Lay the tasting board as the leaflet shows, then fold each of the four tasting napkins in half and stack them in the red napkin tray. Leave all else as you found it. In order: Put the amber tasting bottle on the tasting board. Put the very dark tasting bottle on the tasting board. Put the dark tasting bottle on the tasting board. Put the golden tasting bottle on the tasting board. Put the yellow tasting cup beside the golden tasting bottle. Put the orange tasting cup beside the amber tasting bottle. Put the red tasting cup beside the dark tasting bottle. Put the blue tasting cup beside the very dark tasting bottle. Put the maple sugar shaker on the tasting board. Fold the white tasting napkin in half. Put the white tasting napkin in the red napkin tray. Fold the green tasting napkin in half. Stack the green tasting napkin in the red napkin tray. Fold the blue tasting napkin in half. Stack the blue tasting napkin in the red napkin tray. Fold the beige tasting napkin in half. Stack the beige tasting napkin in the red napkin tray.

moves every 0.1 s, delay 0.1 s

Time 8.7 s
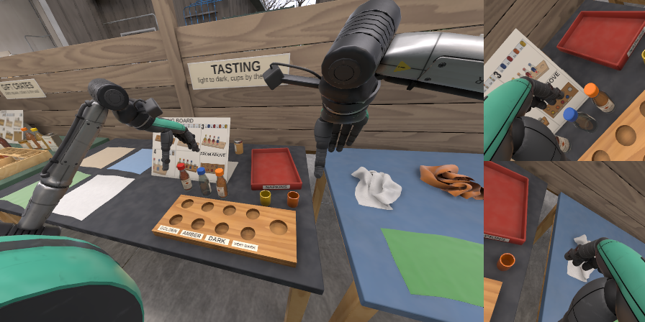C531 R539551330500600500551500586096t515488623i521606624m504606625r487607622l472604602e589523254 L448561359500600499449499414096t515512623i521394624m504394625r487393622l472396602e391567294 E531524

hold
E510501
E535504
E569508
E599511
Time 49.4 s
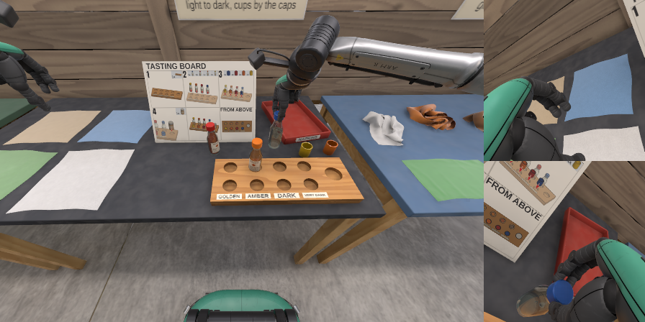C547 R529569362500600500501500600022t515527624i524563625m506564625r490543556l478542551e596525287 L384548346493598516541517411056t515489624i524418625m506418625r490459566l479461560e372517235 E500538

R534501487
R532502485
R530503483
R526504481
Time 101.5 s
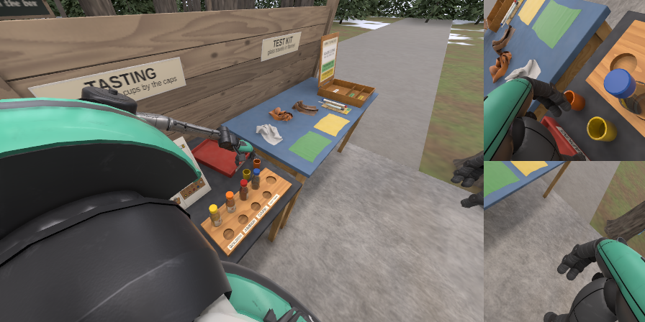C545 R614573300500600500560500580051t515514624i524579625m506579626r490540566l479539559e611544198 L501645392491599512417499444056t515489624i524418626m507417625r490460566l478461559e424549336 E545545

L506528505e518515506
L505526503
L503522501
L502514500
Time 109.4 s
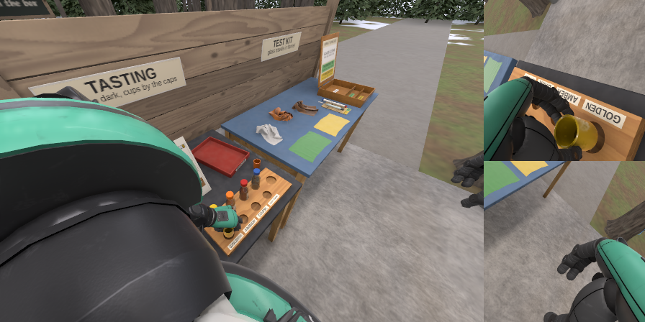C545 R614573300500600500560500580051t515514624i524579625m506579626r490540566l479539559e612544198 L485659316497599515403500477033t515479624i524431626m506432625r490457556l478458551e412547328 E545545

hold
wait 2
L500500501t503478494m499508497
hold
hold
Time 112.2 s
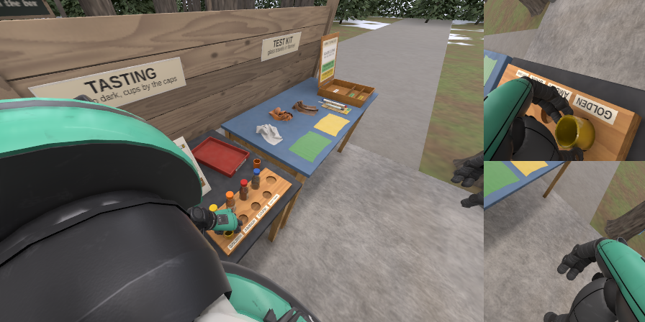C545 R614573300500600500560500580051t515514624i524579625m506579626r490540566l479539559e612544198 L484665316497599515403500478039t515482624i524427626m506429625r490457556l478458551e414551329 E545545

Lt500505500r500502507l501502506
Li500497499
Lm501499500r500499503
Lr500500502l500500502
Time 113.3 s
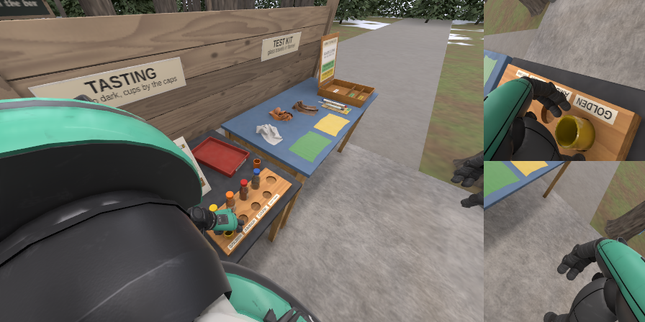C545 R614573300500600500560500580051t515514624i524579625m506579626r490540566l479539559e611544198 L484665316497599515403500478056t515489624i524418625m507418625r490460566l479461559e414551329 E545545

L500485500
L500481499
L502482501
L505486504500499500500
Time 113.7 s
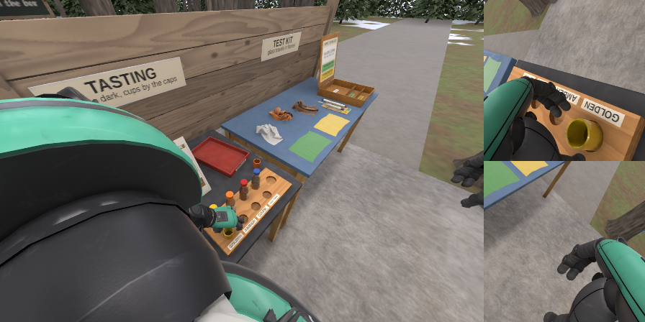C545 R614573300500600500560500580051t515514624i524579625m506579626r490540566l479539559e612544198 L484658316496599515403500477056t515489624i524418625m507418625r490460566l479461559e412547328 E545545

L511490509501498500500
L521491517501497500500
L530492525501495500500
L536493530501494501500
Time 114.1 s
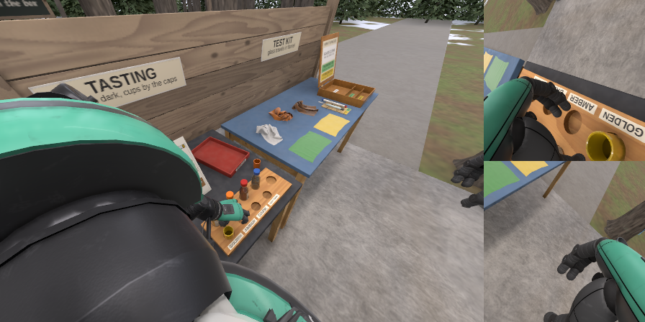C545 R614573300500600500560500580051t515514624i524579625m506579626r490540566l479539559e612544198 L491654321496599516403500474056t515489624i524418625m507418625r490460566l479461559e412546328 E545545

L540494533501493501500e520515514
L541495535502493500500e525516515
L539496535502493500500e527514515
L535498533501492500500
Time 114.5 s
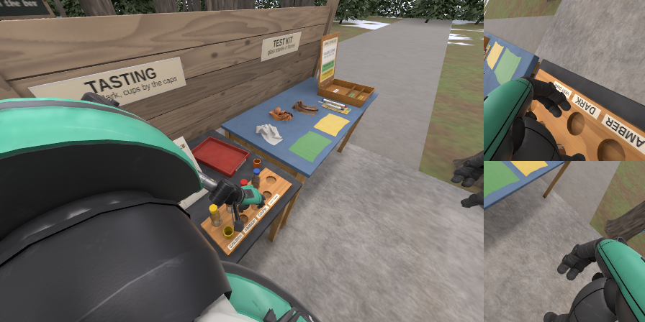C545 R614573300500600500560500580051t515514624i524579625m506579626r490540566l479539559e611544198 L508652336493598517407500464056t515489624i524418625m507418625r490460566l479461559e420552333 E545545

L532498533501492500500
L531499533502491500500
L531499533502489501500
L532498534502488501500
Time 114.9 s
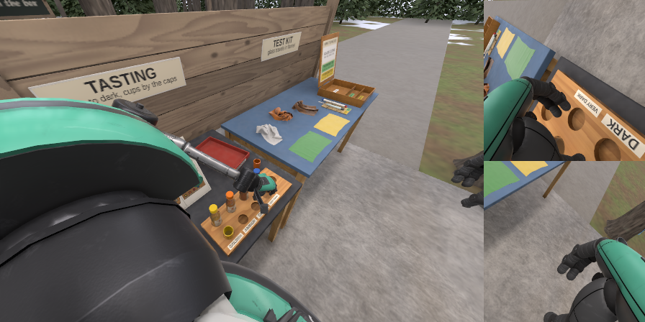C545 R614573300500600500560500580051t515514624i524579625m506579626r490540566l479539559e612544198 L522652350490598518412500453056t515489624i524418625m507418625r490460566l479461559e431557338 E545545

L531499535501489500500
L529499535501489500500e532508506
L526499534501490500500e532506505
L524499532501492500500e530504504
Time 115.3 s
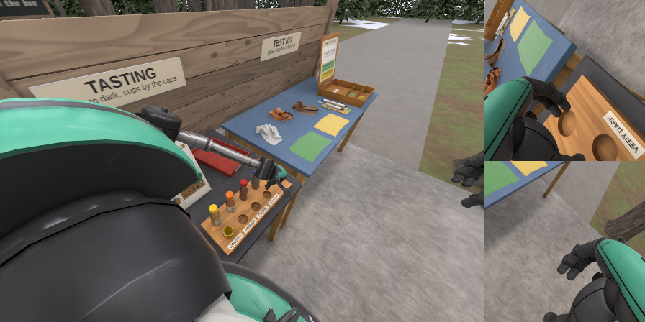C545 R614573300500600500560500580051t515514624i524579625m506579626r490540566l479539559e611544198 L535652365486598517421499438056t515489624i524418625m507418625r490460566l479461559e445562341 E545545

L520499530501494500500
L515499529
L508499533501499500500
L500500540
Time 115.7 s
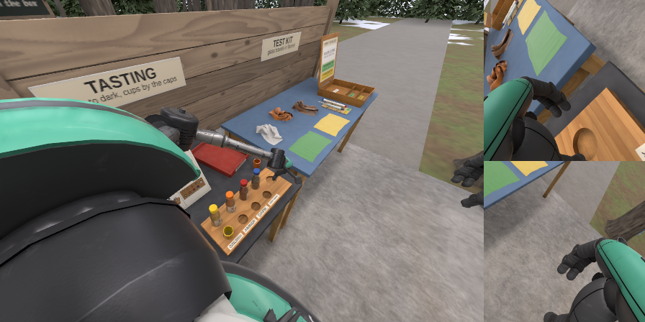C545 R614573300500600500560500580051t515514624i524579625m506579626r490540566l479539559e611544198 L542652378485597516426499433056t515489624i524418625m507418625r490460566l479461559e456564342 E545545

L491501544
L484502544
L480502540
L478503533e498496501
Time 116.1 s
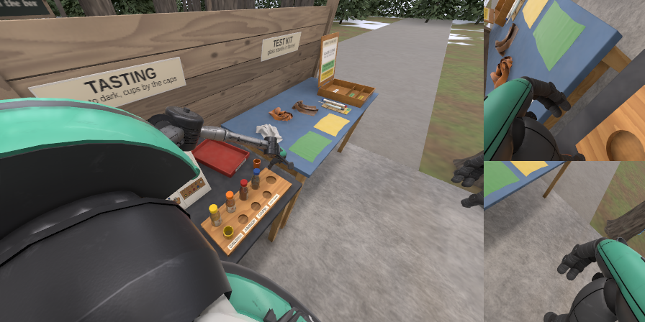C545 R614573300500600500560500580051t515514624i524579625m506579626r490540566l479539559e611544198 L538652396484597517426500433056t515489624i524418625m507418625r490460566l479461559e459563343 E545545

L476504527e497496501
L476506523
L476508521
L476511520
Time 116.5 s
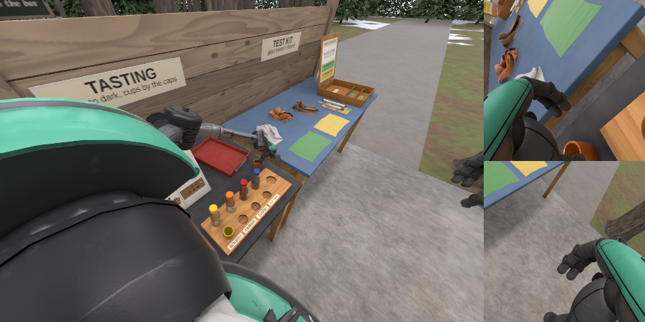C545 R614573300500600500560500580051t515514624i524579625m506579626r490540566l479539559e611544198 L528655408485597517426500433056t515489624i524418625m507418625r490460566l479461559e458563343 E545545

L478510518
L483508513
L489505508
L495502503
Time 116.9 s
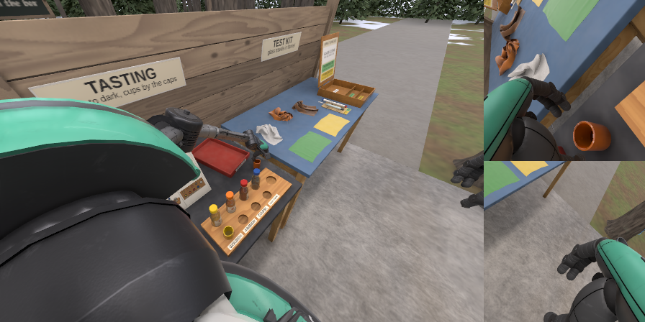C545 R614573300500600500560500580051t515514624i524579625m506579626r490540566l479539559e612544198 L520659415485597517426500433056t515489624i524418625m507418625r490460566l479461559e458564342 E545545

hold
hold
L500506500
L500512500
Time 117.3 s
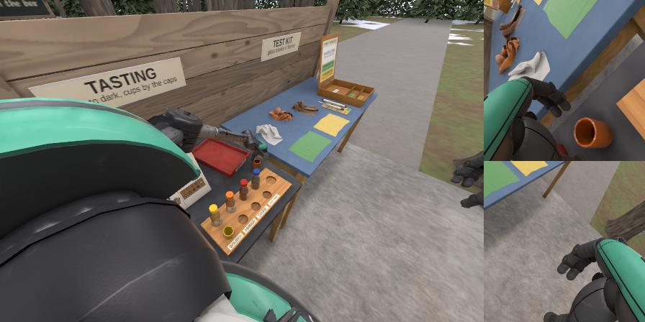C545 R614573300500600500560500580051t515514624i524579625m506579626r490540566l479539559e611544198 L519659415485597517426500433056t515489624i524418625m507418625r490460566l479461559e458565342 E545545

L500516500
L500517501
L500516500
L500512500
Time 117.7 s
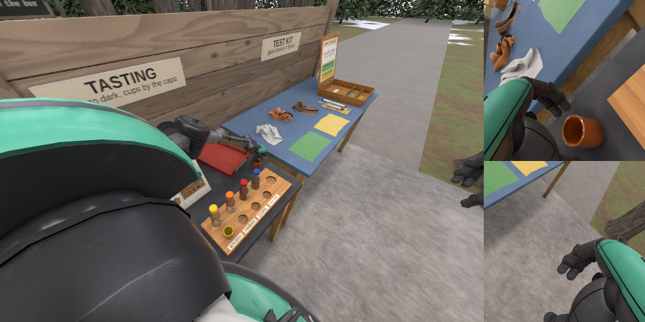C545 R614573300500600500560500580051t515514624i524579625m506579626r490540566l479539559e611544198 L519666415485597517426500433056t515489624i524418625m507418625r490460566l479461559e462569340 E545545

L500507500
hold
hold
hold
Lt500495500i500505500m500505500
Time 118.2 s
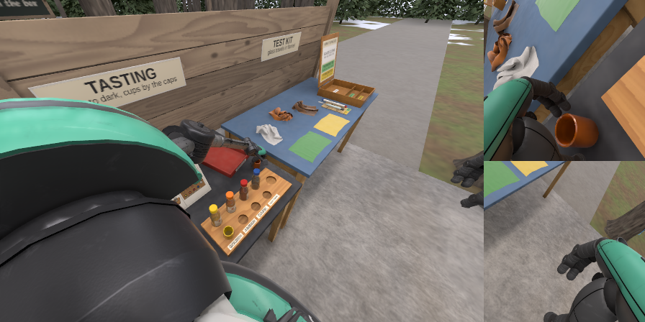C545 R614573300500600500560500580051t515514624i524579625m506579626r490540566l479539559e611544198 L519669415485597517426500433056t515489624i524418625m507418625r490460566l479461559e465571339 E545545

hold
Lt500495500i500505500m500505500
Lt500496500i500505500m500505500
Lt500496500m500505500
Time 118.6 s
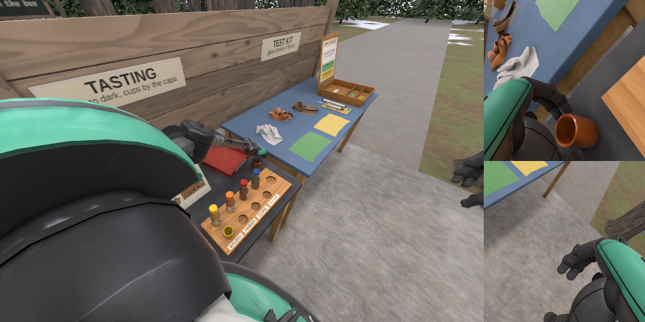C545 R614573300500600500560500580051t515514624i524579625m506579626r490540566l479539559e611544198 L519669415485597517426500433046t515484624i524423625m507424625r490460566l479461559e465571339 E545545

Lt500496500i500504500m500505500
Lt500496500i500504500m500505500
Lt500496500i500504500m500502500
Lt500501500i500504500m500499500
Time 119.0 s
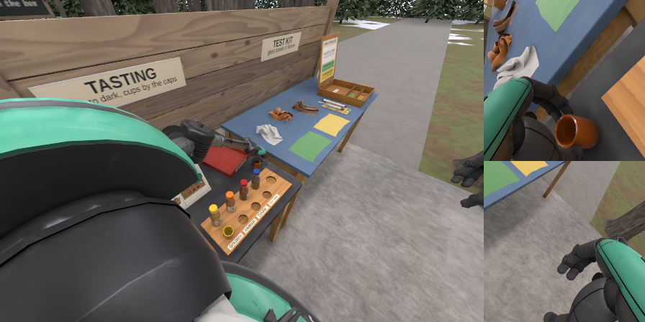C545 R614573300500600500560500580051t515514624i524579625m506579626r490540566l479539559e611544198 L519669415485597517426500433037t515480625i524428625m507429626r490460566l479461559e465571339 E545545

Lt500495499i499501500m500503499
Lt501486497i499505499m499508498r500499498l500500498
Lt501483497i499506499m499508498r500500497l501500497
Lt501485497r500500497
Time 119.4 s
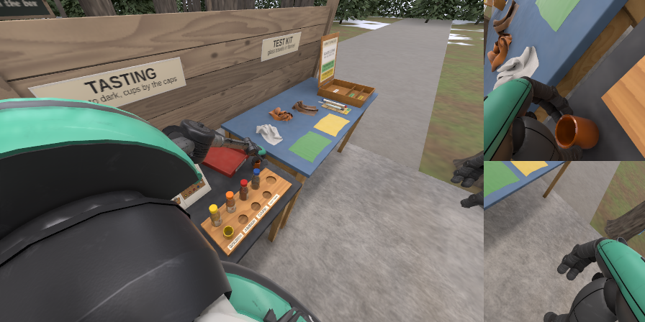C545 R614573300500600500560500580051t515514624i524579625m506579626r490540566l479539559e611544198 L519669415485597517426500433035t515479624i524429625m506430625r490459565l478461558e465571339 E545545

Lt501484497i499508499m500508498r500500497l501499497
Li499508498m500509497r500500497
Lt501484496r500500497l500500498
Lt501483496i499508498r500500497l500500498
L500496500t501482496i499508498l500500498
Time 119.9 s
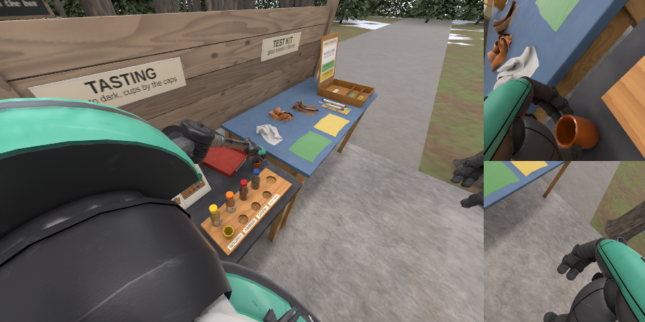C545 R614573300500600500560500580051t515514624i524579625m506579626r490540566l479539559e611544198 L519669415485597517426500433034t515479624i524429625m506430625r490460561l479460555e465571339 E545545

L500491500m500509497r500499497l500499498
L500484500i499509498l500499498
L499480500499500500500t501481495e486484507
L501479498r500499499l500499499e487484507
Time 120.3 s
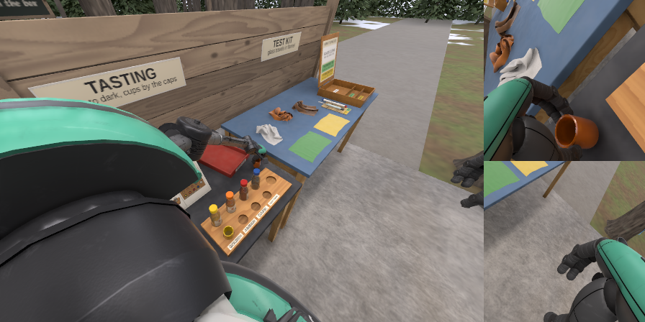C545 R614573300500600500560500580051t515514624i524579625m506579626r490540566l479539559e611544198 L519665415485597517426500433033t515478624i524429625m506430625r490459557l478459552e462569340 E545545

L503480496t501479495i499510498m500510497e487487505
L511482490r500499499e491490504
L522485481r500499499e496492503
L531487473m500511496
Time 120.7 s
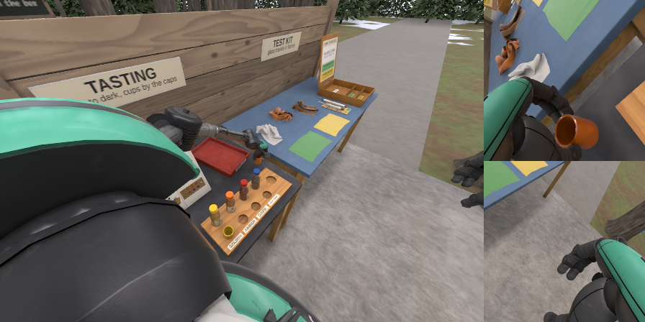C545 R614573300500600500560500580051t515514624i524579625m506579626r490540566l479539559e612544198 L521657413485597516426500433033t515478624i524429625m506430625r490458556l478458551e458563343 E545545

L534490469
L533492467
L529496466500501500500
L522499463500503500500
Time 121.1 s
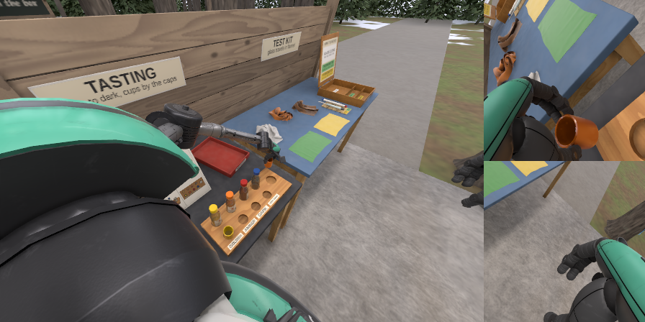C545 R614573300500600500560500580051t515514624i524579625m506579626r490540566l479539559e611543198 L535652401485597516426500433033t514478624i524430625m506430625r490458556l478458551e458562343 E545545

L517499458500504500500
L510499457500504500500t503479495r499499500e494499500
L504499460500505500500
L495500465499506500500
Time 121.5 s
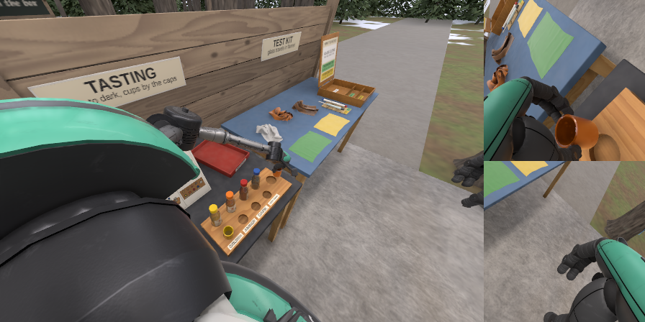C545 R614573300500600500560500580051t515514624i524579625m506579626r490540566l479539559e611544198 L542652384486597518423500437033t515478624i524430625m506430625r490457556l478458551e458563343 E545545

L487501469499507500500
L481501471500508500500
L477502469500510500500
L474503467499512500500
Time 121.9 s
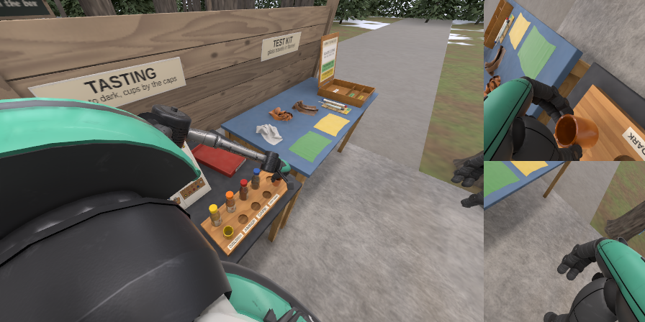C545 R614573300500600500560500580051t515514624i524579625m506579626r490540566l479539559e611544198 L538652370488597519417500445033t515478624i524430625m506430625r490457556l478458551e449562342 E545545

L472503466499512501500
L471503466500511501500e472491494
L471503467500510500500e474489494
L472504469499508500500
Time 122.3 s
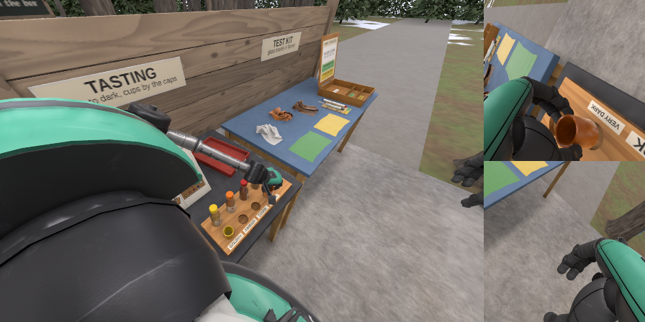C545 R614573300500600500560500580051t515514624i524579625m506579626r490540566l479539559e612544198 L527653356491597521408500460033t515478624i524430625m506430625r490457556l478458551e437559340 E545545

L474504472499505500500
L475504475i498511498
L476504478
L478505480
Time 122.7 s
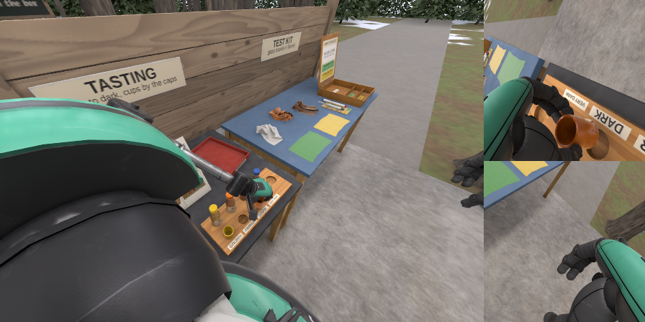C545 R614573300500600500560500580051t515514624i524579625m506579626r490540566l479539559e612544198 L515655343493598521406500467033t515478624i524430625m506430625r490457556l478458551e428556337 E545545

L479505481
L478505483
L478506485
L481506487
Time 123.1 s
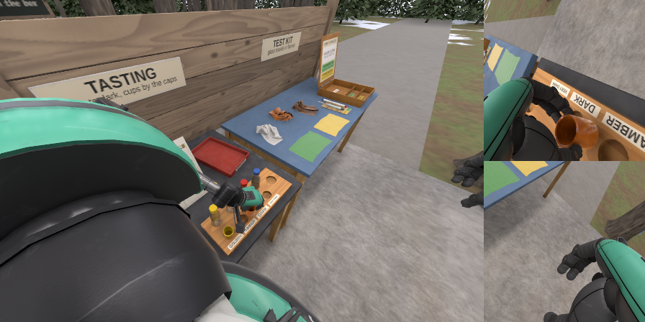C545 R614573300500600500560500580051t515514624i524579625m506579626r490540566l479539559e611544198 L506657336493598521406500467033t515478624i524430626m506430625r490457556l478458551e422555334 E545545

L485504491
L491502494
L496501497
hold
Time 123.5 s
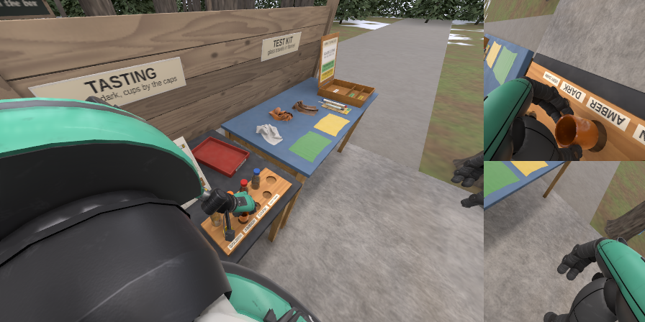C545 R614573300500600500560500580051t515514624i524579625m506579626r490540566l479539559e612544198 L499658331493598521406500467033t515478624i524430626m506430625r490457556l478458551e419554332 E545545

hold
L500502500
L499504499
L499505498
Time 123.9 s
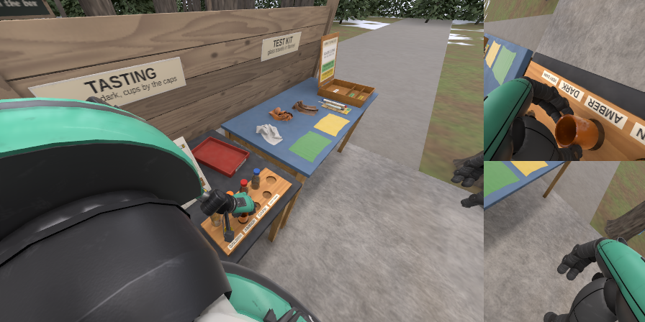C545 R614573300500600500560500580051t515514624i524579625m506579626r490540566l479539559e611544198 L499659331493598521406500467033t515478624i524430626m506430625r490457556l478458551e419554332 E545545

L500505499
L500506500
L500506500
L500506500
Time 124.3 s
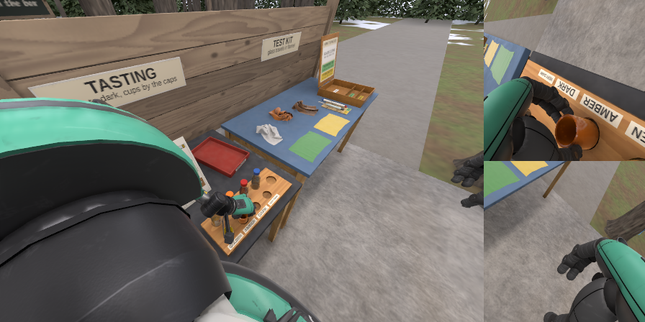C545 R614573300500600500560500580051t515514624i524579625m506579626r490540566l479539559e611544198 L499662331493598521406500467033t515478624i524430626m506430625r490457556l478458551e420555332 E545545

L500506500
L500505500
L500504500t501479495i498511497m500510497
hold
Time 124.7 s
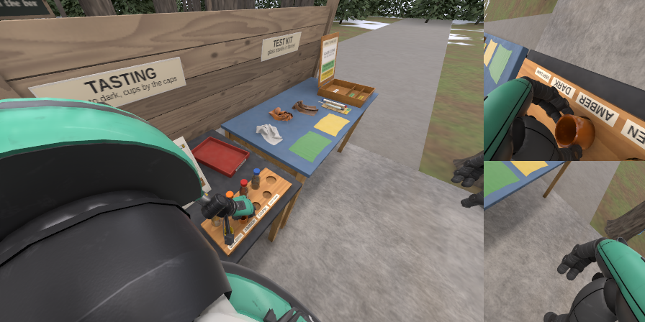C545 R614573300500600500560500580051t515514624i524579625m506579626r490540566l479539559e611544198 L499664331493598521406500467033t515478624i524430626m506430625r490457556l478458551e421557333 E545545

hold
hold
Lt501489498i499506499m500505499
Lt501500500i500500501m500501500
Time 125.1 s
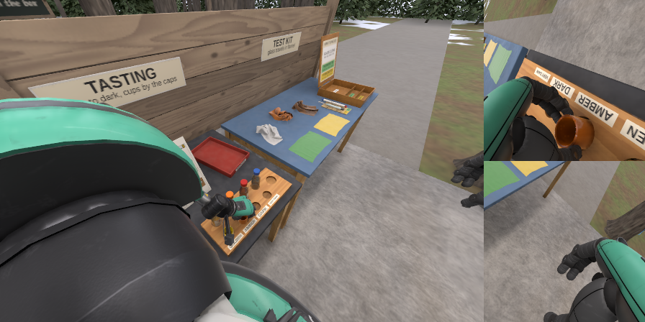C545 R614573300500600500560500580051t515514624i524579625m506579626r490540566l479539559e611544198 L499665331493598521406500467033t515478624i524430625m506430625r490457556l478458551e421557333 E545545

Lt500501500i500499500m500499500
Lt500501500i500498500m500498500
Lt500501500m500498500
Lt500502500i500497500m500497500
Lt500508500i500492500m500492500r500502503l500501503
Lt500507500i500492500m500491500r500503504
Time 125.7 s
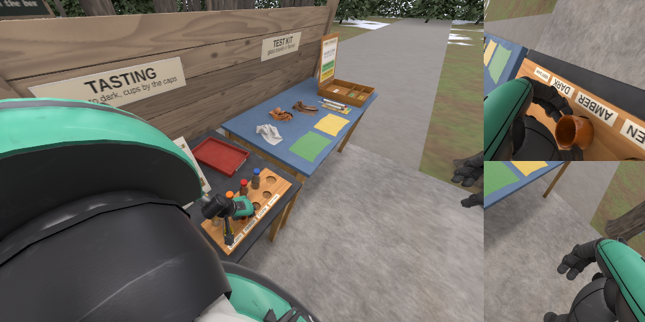C545 R614573300500600500560500580051t515514624i524579625m506579626r490540566l479539559e612544198 L498665331493598521406500467039t515481625i524427626m506427626r490457556l478458551e421557333 E545545

Lr500502507l501502506
Lt500501500l501500503
Lr500500504l500500503
Ll500500502
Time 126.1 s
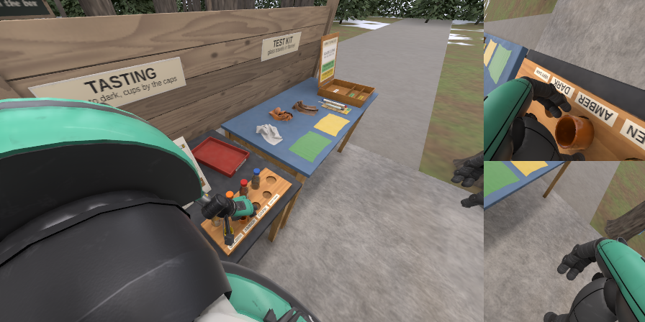C545 R614573300500600500560500580051t515514624i524579625m506579626r490540566l479539559e611544198 L499665331493598521406500467054t515488625i524419626m506418626r490460563l478460556e421557333 E545545

Lr500500502
hold
Ll501500501
Lr500500501
hold
L500498500l500501501
L500494499
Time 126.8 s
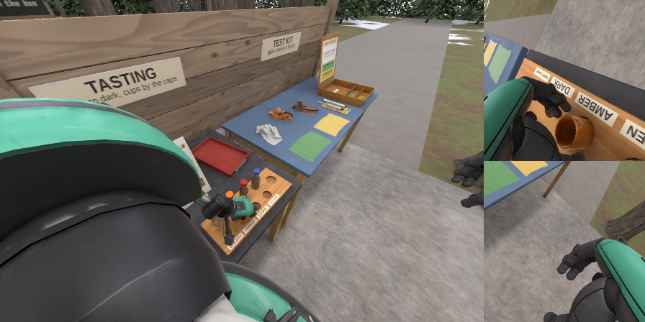C545 R614573300500600500560500580051t515514624i524579625m506579626r490540566l479539559e611544198 L499665331493598521406500467054t515488625i524419626m506418626r490460566l479460559e421557333 E545545

L500488499
L500483500
L500477501
L501473501
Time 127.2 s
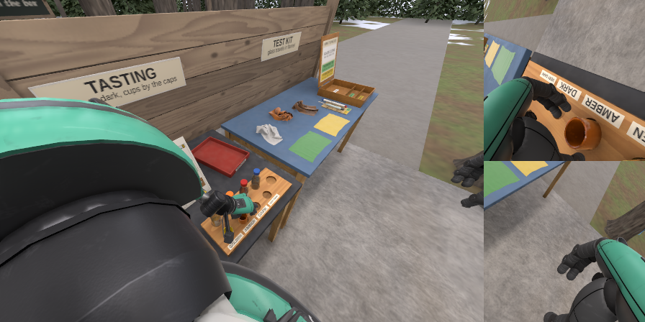C545 R614573300500600500560500580051t515514624i524579625m506579626r490540566l479539559e611544198 L499659331493598521406500467054t515488625i524419626m506418626r490460566l478461560e419555332 E545545

L504467504500498500500
L508461510500496501500
L511458514500494501500
L514458518500492500500
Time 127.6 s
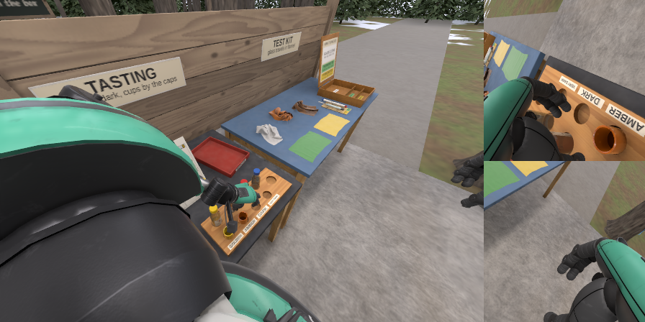C545 R614573300500600500560500580051t515514624i524579625m506579626r490540566l479539559e612544198 L501644334491597521407500463054t515488625i524419626m506418626r490460566l478461560e415547331 E545545

L514462520499491500500
L513467520499491501500
L510476516499493501500
L505489508500496500500
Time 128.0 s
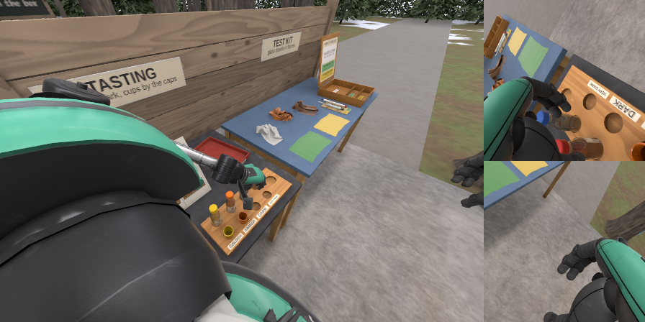C545 R614573300500600500560500580051t515514624i524579625m506579626r490540566l479539559e611544198 L507629342488598518412499452054t515488625i524419626m506418626r490460566l478461560e414544330 E545545

hold
hold
hold
L503488514500495500500
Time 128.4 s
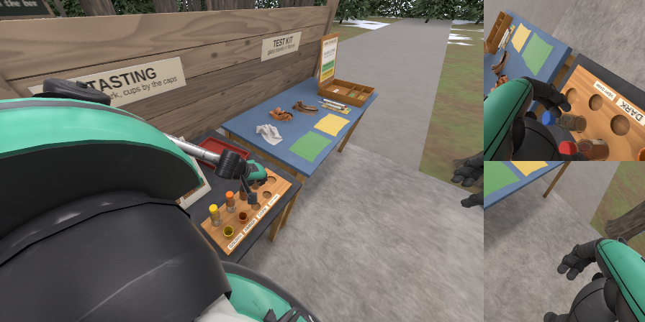C545 R614573300500600500560500580051t515514624i524579625m506579626r490540566l479539559e612544198 L507627343488598518414499450054t515488625i524419626m506418626r490460566l478461560e414543331 E545545

L505477529499489500500
L505473538499486500500
L503475542499485501500
L501476546499484501500
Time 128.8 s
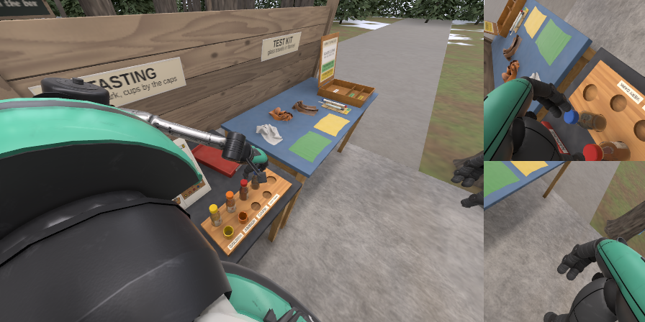C545 R614573300500600500560500580051t515514624i524579625m506579626r490540566l479539559e611544198 L509619355485598515423498437054t515488625i524419626m506418626r490460566l478461560e415543332 E545545

L498477548499483500500
L495478548499483500500
L492480548500483500500
L490482547500483500500e511499508
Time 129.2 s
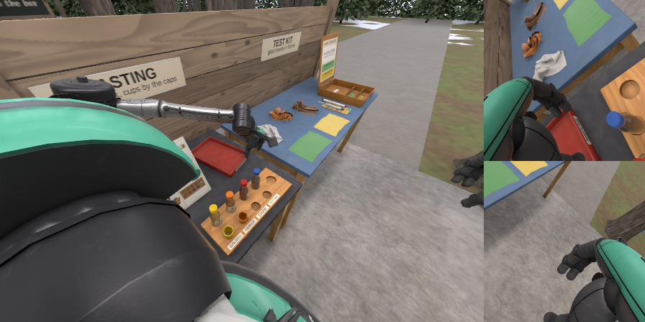C545 R614573300500600500560500580051t515514624i524579625m506579626r490540566l479539559e611544198 L508609375482598509441496420054t515488625i524419626m506418626r490460566l478461560e419543334 E545545

L487485545499482501500e512498508
L485487542499482500500
L482490537499483500500
L479493532500483500500
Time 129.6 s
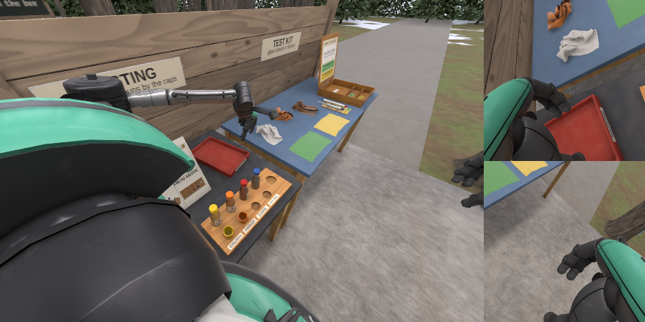C545 R614573300500600500560500580051t515514624i524579625m506579626r490540566l479539559e611544198 L502603394480598502464494407054t515488625i524419626m506418626r490460566l478461560e423543337 E545545

L475495528500483500500
L471497523500484500500
L466498520499484500500
L461498518499483500500
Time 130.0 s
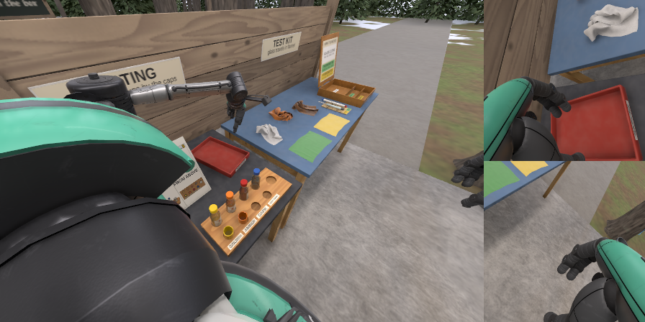C545 R614573300500600500560500580051t515514624i524579625m506579626r490540566l479539559e611544198 L491602405480598496487493401054t515488625i524419626m506418626r490460566l478461560e425543338 E545545

L457497516499483500500
L454498513499483500500
L453499510499483500500
L452499508499484499500
